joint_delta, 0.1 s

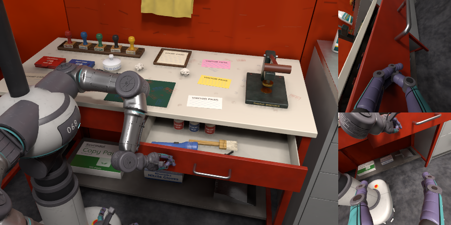R joints 126 54 11 110 24 -37 -36, 303 -164 52, 14 85 -51, 96 -24 -14, 83, tips 0 -50 96, 8 49 97, -8 49 97. L joints 100 -5 47 95 55 99 -5, 395 79 47, 71 57 -41, 1 -59 -81, 0, tips 0 -15 83, 8 8 94, -8 8 93. Torso joints 147. Camera 542 -628 757, -18 79 -58, 98 22 0

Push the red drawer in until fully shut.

R500499500501501502501500 L533593449598453471532501t500514512i500496502m500496502
